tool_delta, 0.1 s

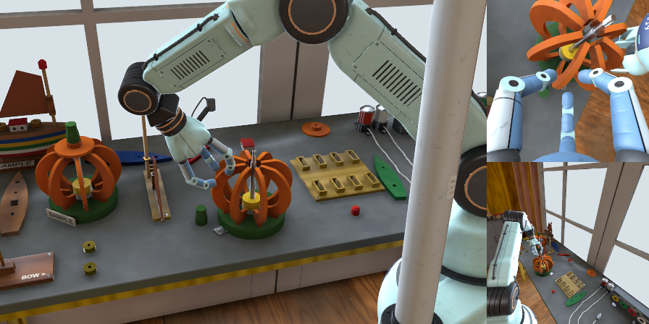R -38 596 860, 54 83 15, 31 -2 -95, 33, tips 0 -25 147, 21 13 147, -21 12 146. Base. Camera 737, 2 55 83, 100 -3 0

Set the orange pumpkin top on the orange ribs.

R518481477500495508512t500495500i506503500m494504500 B500500500
